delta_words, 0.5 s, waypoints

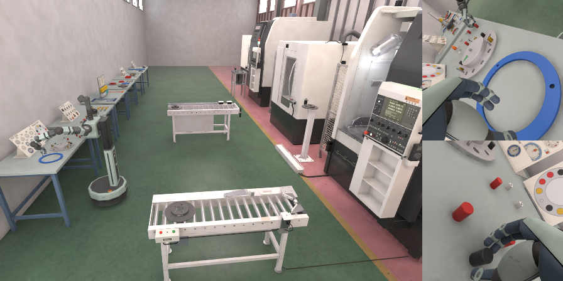R -1925 1430 3363, 0 100 -1, -85 0 -53, 32, tips 12 17 104, 20 62 106, 5 61 105, -8 33 55. L -1943 1339 2536, 1 100 1, 12 1 -99, 41, tips 13 -12 104, 20 -66 105, 5 -67 105, -8 -34 56. Base. Camera 2307, 1 41 91, 100 -1 0

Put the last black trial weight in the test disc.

R down 1 near 1 tipaway 0 close 20t500509500i500492500m500492500r500500500 L near 1 tipaway 0 open 1t500500500i500500501m500500500r500501500 B500500500
